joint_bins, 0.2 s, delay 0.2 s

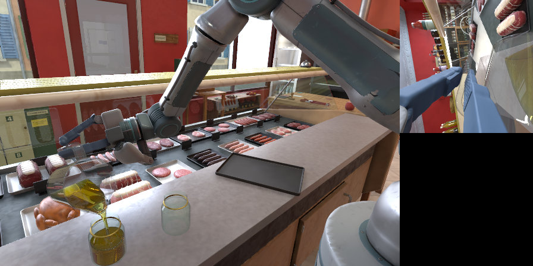R joints -17 46 101 -67 -63 -38, 636 398 242, 28 94 -20, -40 -7 -91, 9. Torso joints 305. Camera 43 492 473, 71 -62 -33, -65 -76 2

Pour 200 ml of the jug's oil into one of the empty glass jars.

128 133 117 115 134 156 0 128
